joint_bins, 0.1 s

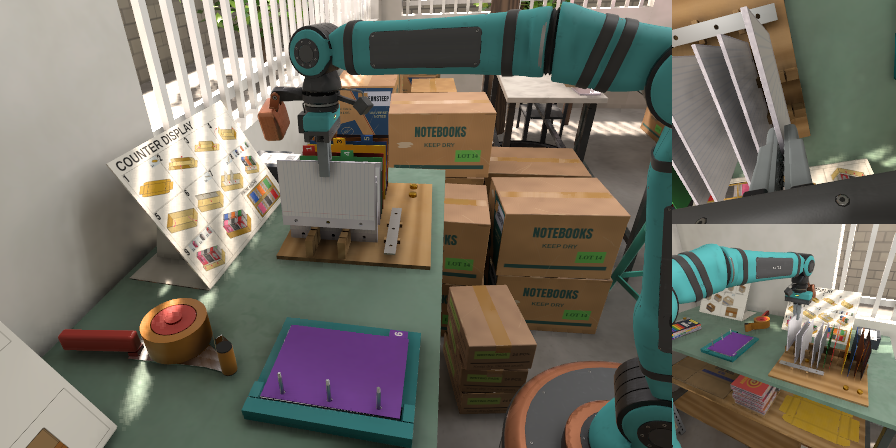R joints 32 6 86 2 87 -15, 631 -339 1018, 2 4 -100, 29 96 4, 4. Base. Camera 669 472 1369, -5 -86 -51, -99 9 -5

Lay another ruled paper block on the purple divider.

128 126 132 141 129 127 0 128 128 128
